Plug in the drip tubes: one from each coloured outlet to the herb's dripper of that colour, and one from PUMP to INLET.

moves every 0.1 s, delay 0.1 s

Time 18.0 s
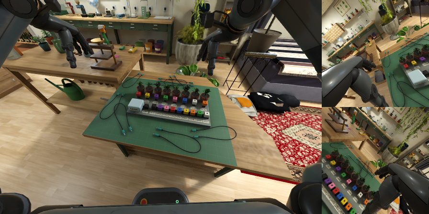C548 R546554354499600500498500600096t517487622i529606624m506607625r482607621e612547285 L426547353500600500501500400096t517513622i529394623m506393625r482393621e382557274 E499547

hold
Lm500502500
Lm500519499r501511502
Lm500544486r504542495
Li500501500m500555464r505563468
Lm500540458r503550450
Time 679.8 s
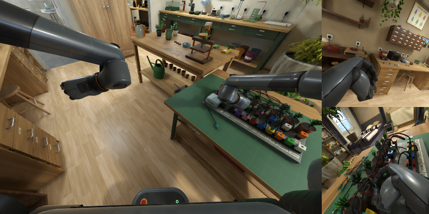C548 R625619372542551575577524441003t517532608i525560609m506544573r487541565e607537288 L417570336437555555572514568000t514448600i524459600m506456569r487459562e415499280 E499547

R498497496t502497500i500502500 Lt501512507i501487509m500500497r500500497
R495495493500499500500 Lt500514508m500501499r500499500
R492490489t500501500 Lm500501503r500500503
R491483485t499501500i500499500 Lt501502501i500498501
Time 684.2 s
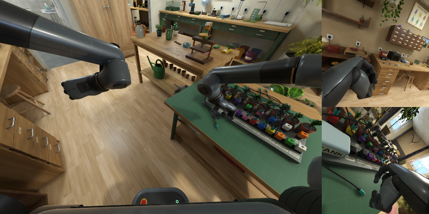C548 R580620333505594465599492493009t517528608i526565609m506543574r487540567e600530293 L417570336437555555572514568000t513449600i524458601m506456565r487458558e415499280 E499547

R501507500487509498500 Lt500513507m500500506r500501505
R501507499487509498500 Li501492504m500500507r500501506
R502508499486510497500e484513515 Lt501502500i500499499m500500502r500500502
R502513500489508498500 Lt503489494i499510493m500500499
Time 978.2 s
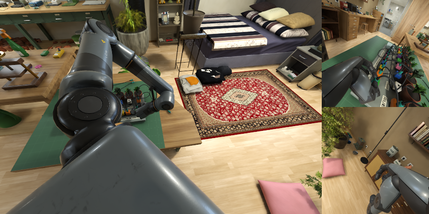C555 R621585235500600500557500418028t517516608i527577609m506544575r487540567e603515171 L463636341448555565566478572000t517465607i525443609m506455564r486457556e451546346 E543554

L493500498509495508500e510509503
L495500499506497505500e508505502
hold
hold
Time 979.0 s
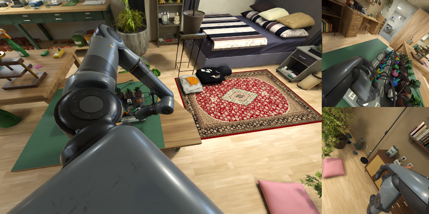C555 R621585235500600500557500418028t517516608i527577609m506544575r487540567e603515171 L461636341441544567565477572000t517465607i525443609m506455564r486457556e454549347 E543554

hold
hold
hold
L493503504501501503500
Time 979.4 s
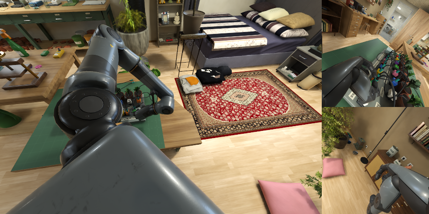C555 R621585235500600500557500418028t517516608i527577609m506544575r487540567e603515171 L461636341441544567565477572000t517465607i525443609m506455564r486457556e454549347 E543554

L488507508501502506500
L491509506501502504500
L496508502
hold
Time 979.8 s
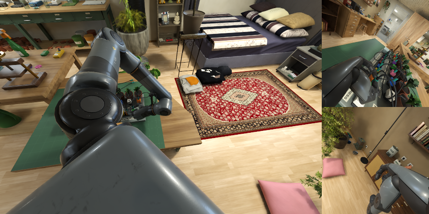C555 R621585235500600500557500418028t517516608i527577609m506544575r487540567e603515171 L457639343440540569568479571000t517465607i525443609m506455564r486457556e456551347 E543554

L500501500
hold
hold
L501497500500500501500
L501494500
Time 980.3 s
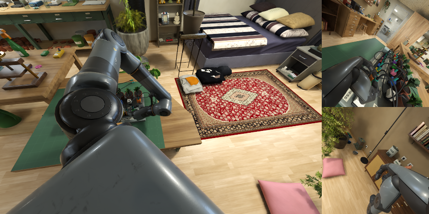C555 R621585235500600500557500418028t517516608i527577609m506544575r487540567e603515171 L457639343440540569568479571000t517465607i525443609m506455564r486457556e456551347 E543554

L500497500t502495499i499508494
L500503500
L500506500
L500507500
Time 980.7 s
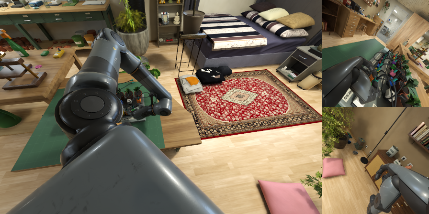C555 R621585235500600500557500418028t517516608i527577609m506544575r487540567e603515171 L457639344440539569568480571000t517465607i525443609m506455564r486457556e456552348 E543554

L500506500
L500506500
L500506500
L499505500
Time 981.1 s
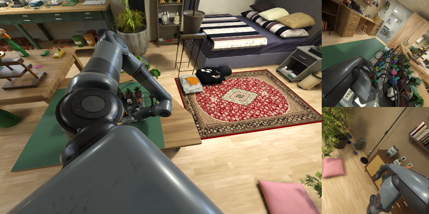C555 R621585235500600500557500418028t517516608i527577609m506544575r487540567e603515171 L457642344440539569568480571000t518466608i525443608m506455564r486457556e457554348 E543554

L500504500t501493497i499508494
Lt501491497i499510494
Lt501489496i499511493
Lt501488495i499513492
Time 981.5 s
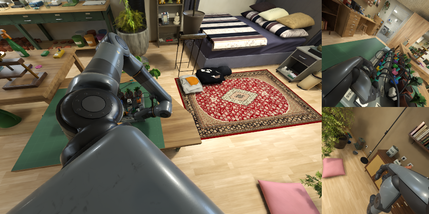C555 R621585235500600500557500418028t517516608i527577609m506544575r487540567e603515172 L457642343439539569568480571000t518466607i525443608m506455564r486457556e458554348 E543554

Lt502486494i499514491
L499503501t503482491i499517488
L499505501t503480490i499518486
L499507501i499519486
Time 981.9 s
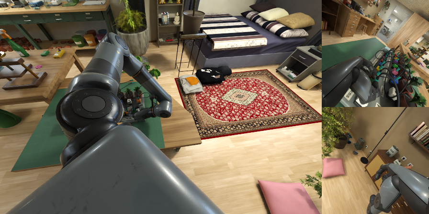C555 R621585235500600500557500418028t517516608i527577609m506544575r487540567e603515172 L457643343439539569568480571000t518466607i525443608m506455564r486457556e458554348 E543554

hold
hold
hold
L499502502
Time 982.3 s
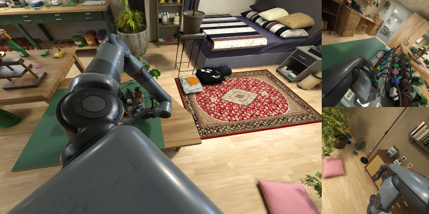C555 R621586235500600500557500418028t517516608i527577609m506544575r487540567e603515172 L457643343439539569568480571000t518466607i525443608m506455564r486457556e458555348 E543554

L499500502
hold
L499500501
L499500501
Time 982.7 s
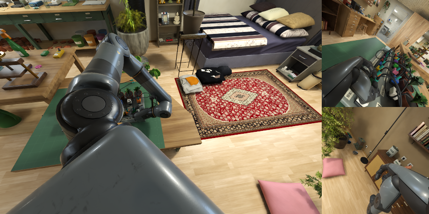C555 R621585235500600500557500418028t517516608i527577609m506544575r487540567e603515171 L457643343440539569568480571000t517465607i525443608m506455564r486457556e458555348 E543554

hold
Lt503485493i499515490
L500500500t501495498i499505497
Lt500501500i500499500
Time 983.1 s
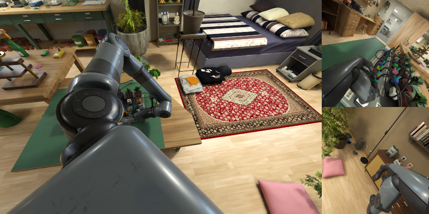C555 R621585235500600500557500418028t517516608i527577609m506544575r487540567e603515171 L457643343440539569568480571000t516465607i525443609m506455564r486457556e458554348 E543554

Lt500502500
Lt500503500i500498500
Lt500503500i500497500
hold
L499500500498500497500i500498500m500500502r500501502
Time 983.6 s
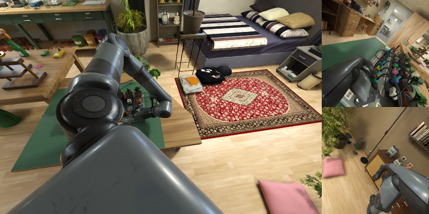C555 R621585235500600500557500418028t517516608i527577609m506544575r487540567e603515171 L457643343440539569568480571005t516469607i525440609m506455564r486457556e458555348 E543554

L499499500497501495500t501500500i500498500m500501505r500501505
L499499501497501494500t501500500m500502507r500502507
L499499501498501494500m500501507r500502506
L499499500499500496500m500500505r500501504
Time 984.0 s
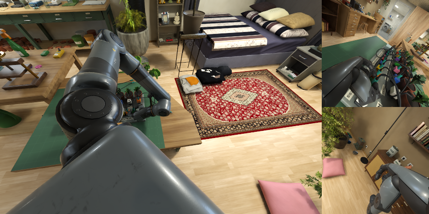C555 R621585235500600500557500418028t517516608i527577609m506544575r487540567e603515171 L457643343444547568567477571005t517469607i525438609m506457571r487460563e453551347 E543554

hold
hold
hold
Lt500498500i500502500m500500502r500500502
Lt500495500i499505500
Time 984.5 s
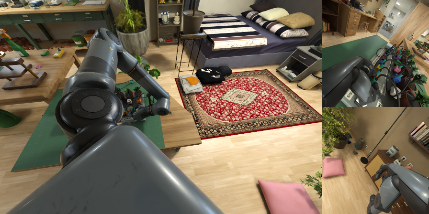C555 R621585235500600500557500418028t517516608i527577609m506544575r487540567e603515171 L457643343444548568566476571005t517469607i525438609m506456574r487460565e453551347 E543554

L499500500t500500501
Lt500502500i499505500
Lt501500499i500501499
Lt501494497i500505497m500500498r500500498
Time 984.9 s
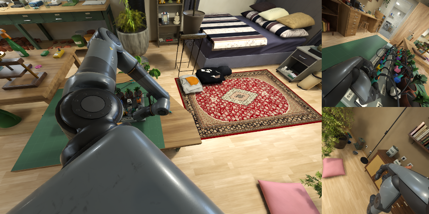C555 R621585235500600500557500418028t517516608i527577609m506544575r487540567e603515171 L457643343444548568566476571003t517469607i525443609m506456575r487460566e453551347 E543554

Lt501489496i499508495m500500497r500500497
Lm500500497r500500497
Lt501490497i499509496m500500497r500500497
Lt502490496m500500497r500500497
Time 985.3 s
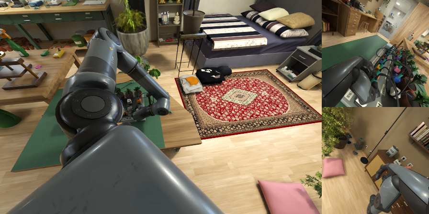C555 R621585235500600500557500418028t517516608i527577609m506544575r487540567e603515171 L457643343444548568566476571000t516466607i525444608m506456572r487460563e452551347 E543554

Li499509495m500500497r500500497
Lt502489496m500500497r500500497
Li499510494m500500497
Lm500500497r500499498
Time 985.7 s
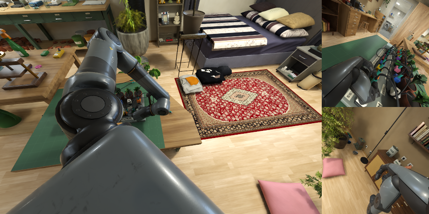C555 R621585235500600500557500418028t517516608i527577609m506544575r487540567e603515171 L457643343444548568566476571000t516466607i525444608m506456568r487460560e453551347 E543554

Lt503489495m500500497r500499498
Lt504482490i499516489m500499498r500499499
L500500501t506474484i498523482r500499499
L500500502t506473483i498523481m500499499r500499499
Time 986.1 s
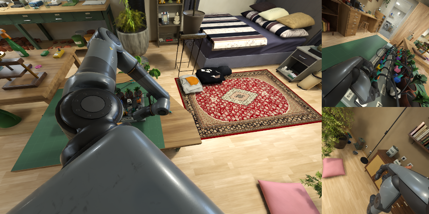C555 R621585235500600500557500418028t517516608i527577609m506544575r487540567e603515171 L457643344444548568566476571000t516465606i525445608m506455565r487459558e453550347 E543554

Li498524481r500499499
L499502499m500500499
L499506498
L499509498
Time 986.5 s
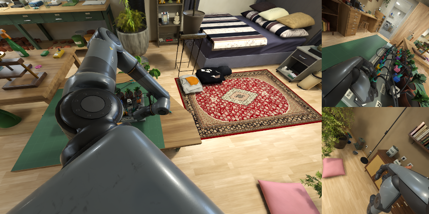C555 R621586235500600500557500418028t517516608i527577609m506544575r487540567e603515172 L457643344444547568566476571000t513464605i525446608m506455564r486458557e453551347 E543554

L499511498
L499514498
L499516497
L500516497
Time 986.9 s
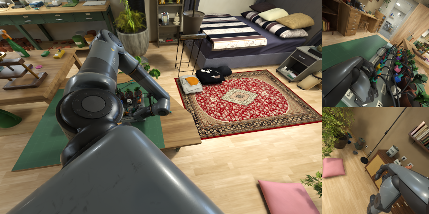C555 R621586235500600500557501418028t517516608i527577609m506544575r487540567e603515172 L457645344444547568566476571000t513465605i525447608m506455564r486458557e454552348 E543554

hold
hold
hold
hold
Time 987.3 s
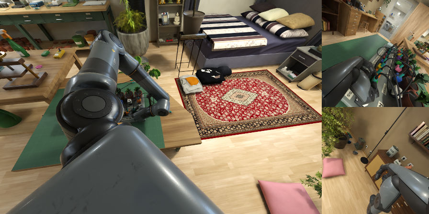C555 R621586235500600500557500418028t517516608i527577609m506544575r487540567e603515172 L457646344444547568566476571000t515465605i525446608m506455564r486458557e454553348 E543554

L500502500
L499495501
L499495501
L499496500
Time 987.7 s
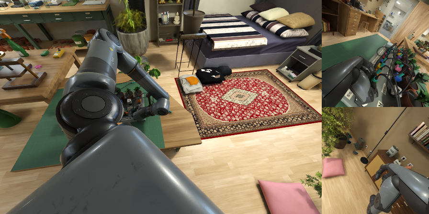C555 R621585235500600500557500418028t517516608i527577609m506544575r487540567e603514171 L457644344445549568566476571000t512463605i525446609m506455564r486458557e452551346 E543554

hold
hold
L500499500t508480489i498519485
L500500500t503493497i499507496
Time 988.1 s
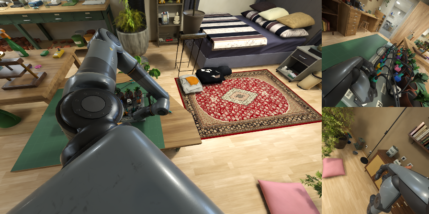C555 R621585235500600500557500418028t517516608i527577609m506544575r487540567e603514171 L457644344445548568566476571000t512463605i525446609m506455564r486458557e453551347 E543554

Lt500501500i500501500
Lt500502500i500499499
Lt500502500i500499499
L501500500t500502500i500499499
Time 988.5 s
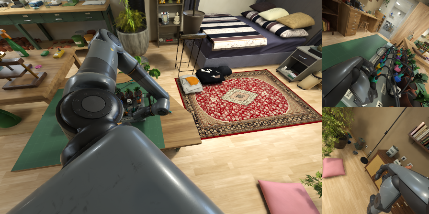C555 R621585235500600500557500418028t517516608i527577609m506544575r487540567e603515171 L457644344444548568566476571000t511466605i525443609m506455564r486458557e453551347 E543554

L502498499499500499500t501505501i500494500m500500502r500501502
L503496499498500498500t504506501i501494499m500501505r500501505
L503494498498500498500t504503501m500502507r500502506
L502495498t504500502i500499500m500501507r500501506
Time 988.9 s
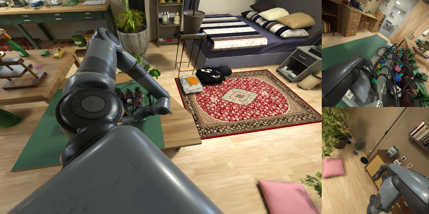C555 R621585235500600500557500418028t517516608i527577609m506544575r487540567e603515171 L458643344446551567566476571008t515471606i525437609m506456568r487459561e452550347 E543554

L501497499499500499500m500500506r500501505
hold
Lt501499500r500500502
hold
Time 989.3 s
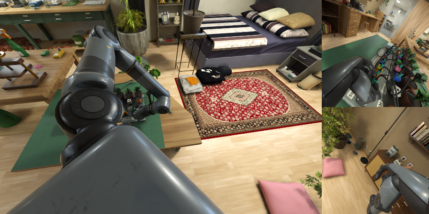C555 R621585235500600500557500418028t517516608i527577609m506544575r487540567e603515171 L458642343446552566566476572006t517470608i525438609m506456574r487460566e451549346 E543554

Lt501498500i500503500m500500501
Lt500496500i499505500
Lt500496500i500505500
Lt500497500i500501500
L500499500t500497500
Lt501499498i500504498m500500499
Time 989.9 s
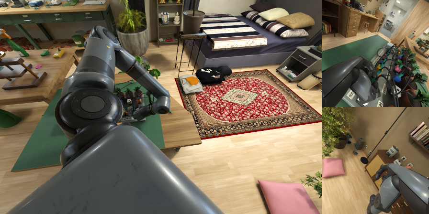C555 R621585235500600500557500418028t517516608i527577609m506544575r487540567e603515171 L458642343446552566566476572001t517466608i525441610m506457575r487460566e451549346 E543554

Lt501495497i499509496m500500497r500500498
Lt501494496i499510495r500500497
Lt501495498i500508496m500500497
Lt501494497i499508495m500500497r500500497
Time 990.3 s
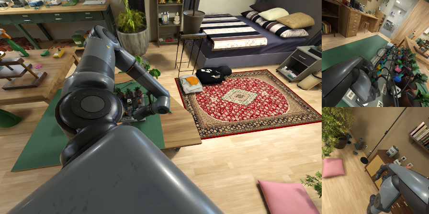C555 R621585235500600500557500418028t517516608i527577609m506544575r487540567e603515171 L458642343446552566566477572000t517465607i525442609m506456572r487460564e451549346 E543554

Lm500500497r500500497
Lt502493496i499510494m500500497r500500497
Lt502492496i499511493m500500497r500500497
Lt503488494i499514491m500500497
